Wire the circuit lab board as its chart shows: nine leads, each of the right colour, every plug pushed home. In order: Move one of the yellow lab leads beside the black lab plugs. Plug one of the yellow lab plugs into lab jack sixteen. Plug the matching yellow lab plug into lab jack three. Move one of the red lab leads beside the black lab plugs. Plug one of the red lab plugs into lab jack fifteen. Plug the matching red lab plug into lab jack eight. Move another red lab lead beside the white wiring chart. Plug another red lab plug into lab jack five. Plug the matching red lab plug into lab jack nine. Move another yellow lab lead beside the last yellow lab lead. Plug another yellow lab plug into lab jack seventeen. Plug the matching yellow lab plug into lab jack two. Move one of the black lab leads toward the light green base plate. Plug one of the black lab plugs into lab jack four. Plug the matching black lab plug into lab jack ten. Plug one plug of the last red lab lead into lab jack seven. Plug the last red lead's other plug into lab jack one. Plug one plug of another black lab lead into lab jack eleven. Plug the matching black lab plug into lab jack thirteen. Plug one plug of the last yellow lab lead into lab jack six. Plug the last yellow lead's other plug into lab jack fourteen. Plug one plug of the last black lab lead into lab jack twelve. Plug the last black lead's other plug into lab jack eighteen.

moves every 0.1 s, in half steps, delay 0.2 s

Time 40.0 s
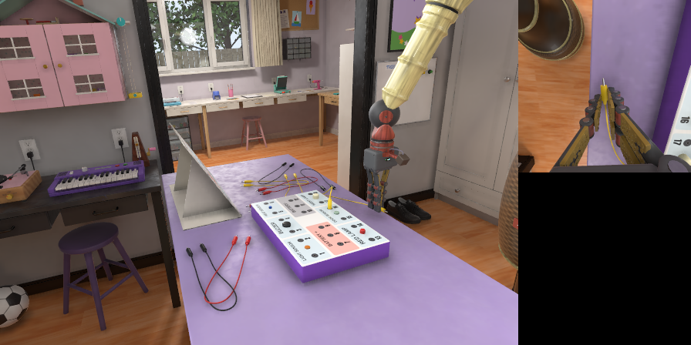C520 R581612477500600500410500456011e634455465

R431480592500504500500
R427496602500506500500
R425496603500506500500
R426492600
R427492594504504502500
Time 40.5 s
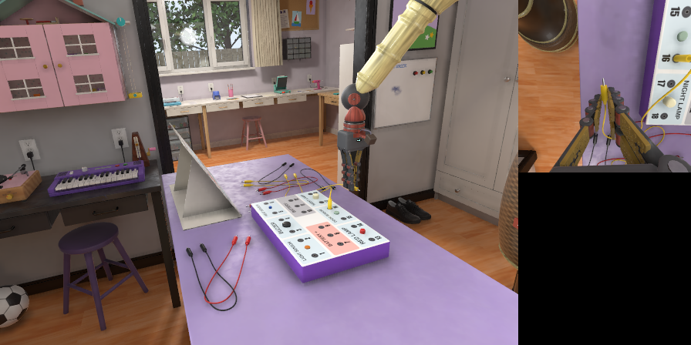C520 R564604499500600499409500460011e632457474

R425492579512506505500
R422494558521506509500
R416494518534504515500
R410492484545502518500
R407490466549500521500
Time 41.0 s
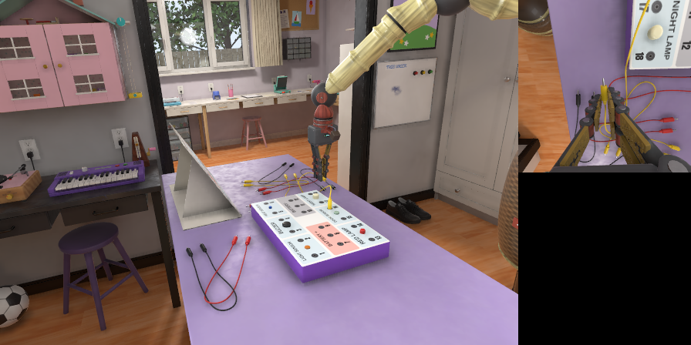C520 R543603521497600509407501464011e623470483

R408492460549500521500
R421508455545500518500
R436518449537500516500
R469526449522498510500
R496524456510498506500
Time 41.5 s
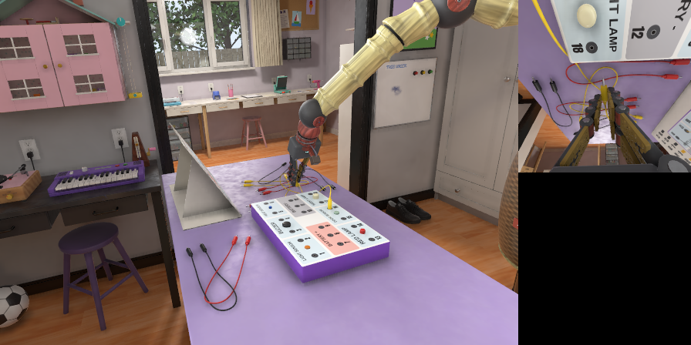C520 R520604513483587547406501465011e614478466

R507514475
hold
R502498496501498502500
R503498498
hold
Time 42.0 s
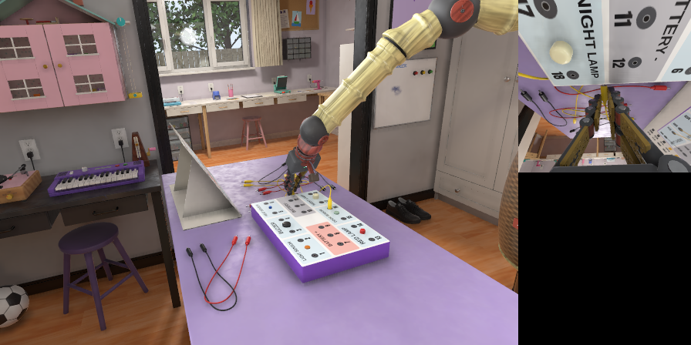C520 R517609506480582553406500465011e612484459

hold
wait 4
R505496497500502500500
R506494494
R506484490497502499500
R506474487494500497500
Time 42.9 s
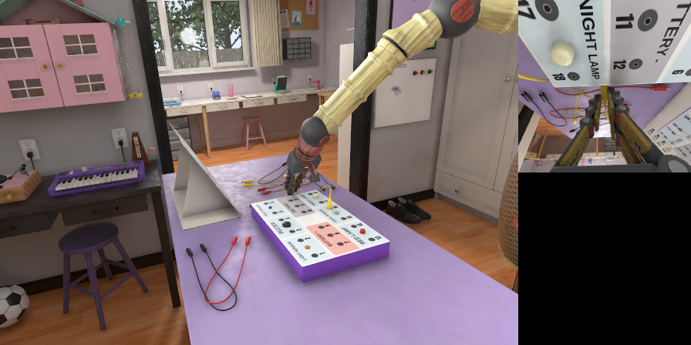C520 R518609506480582554406500465011e612484459

R506470487489500497500
R509476488486500496500
R510478485484500493500
R508478482483500494500
R507482480483500494500
